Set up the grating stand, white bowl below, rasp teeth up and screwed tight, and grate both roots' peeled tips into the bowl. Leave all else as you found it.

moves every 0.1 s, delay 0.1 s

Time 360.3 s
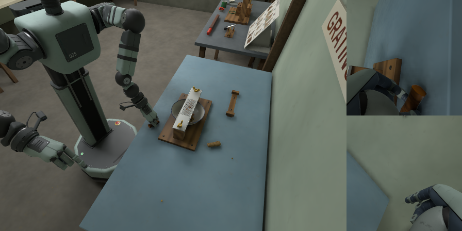C548 R433618315540590485585457468060t513490603i514588604m505537563r492534556e362538364 L479682402525595519440500580006t512473604i513445605m505462553r492464547e462576444

L500499502
hold
hold
hold
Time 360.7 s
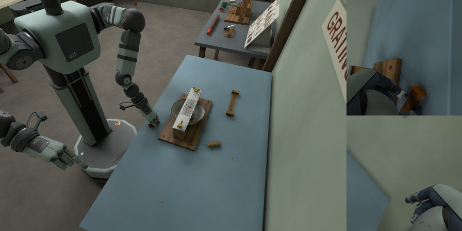C548 R433618315540590485585457468060t513490603i514588604m505537563r492534556e362538364 L479682402525595519440500580006t512473604i513445605m505462553r492464547e462576444

hold
Lt501490497i502509498
Lt500496499i500504499
Lt500501500i499500500
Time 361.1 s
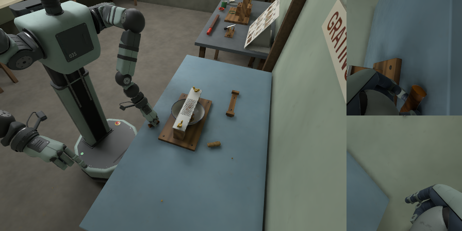C548 R433618315540590485585457468060t513490603i514588604m505537563r492534556e362538364 L479682402525595519440500580007t512473604i513445605m505462553r492464547e462576444

Li500499500
Lt500501500
Li500499500
Lt500502500i500497500
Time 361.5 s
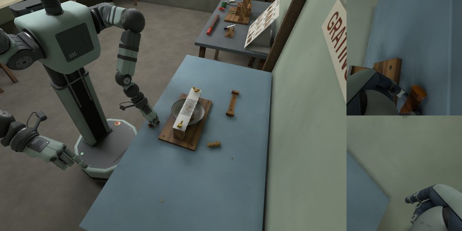C548 R433618315540590485585457468060t513490603i514588604m505537563r492534556e362538364 L479682402525595519440500580009t512475604i513443605m505462553r492464547e462576444

Lt501509500i500492500m500501502r500501502
Lt501510500i500490500m500500505r500501504
Lm500500505r500502505
Lt500504500i500494500m500500505r500501505
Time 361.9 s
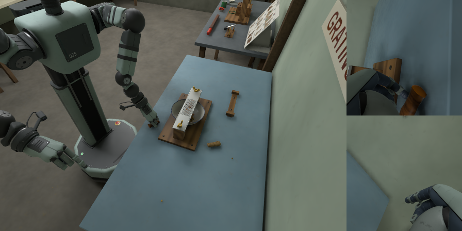C548 R433618315540590485585457468060t513490603i514588604m505537563r492534556e362538364 L479682402525595519440500580021t513483605i513435605m505463556r492465550e462576444

Li500499500m500500504r500501504
L499499501i500501500m500501504r500500503
L499494501r500500502
L499487501t500502500i500502500
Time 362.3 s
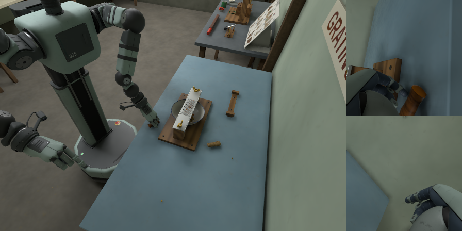C548 R433618315540590485585457468060t513490603i514588604m505537563r492534556e362538364 L479682402525595519440500580024t513485604i513433605m505463561r492466554e462576444

L500473501
L499459500
L497449499
L496448499
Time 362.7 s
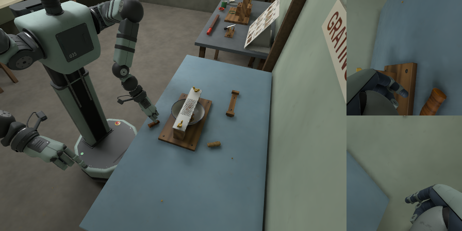C548 R433618315540590485585457468060t513490603i514588604m505537563r492534556e362538364 L478669402525595519440500580025t513487604i513434605m505464562r492466555e461567447

L498466500
L499486501
hold
hold
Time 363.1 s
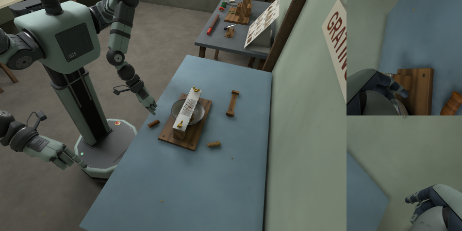C548 R432618315540590485584457468060t513490603i514588604m505537563r492534556e362538364 L477657402525595519440500580025t513487604i513434605m505464562r492466555e459556451

hold
hold
L500499502
L501500502
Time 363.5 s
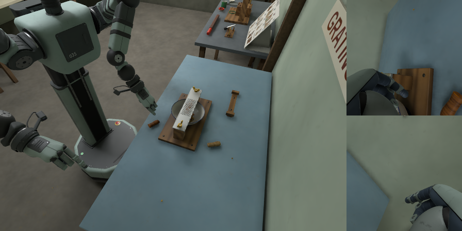C548 R433618315540590485585457468060t513490603i514588604m505537563r492534556e362538364 L477657401525595519440500580025t513487604i513434605m505464562r492466555e459556451

hold
hold
L500499501
hold
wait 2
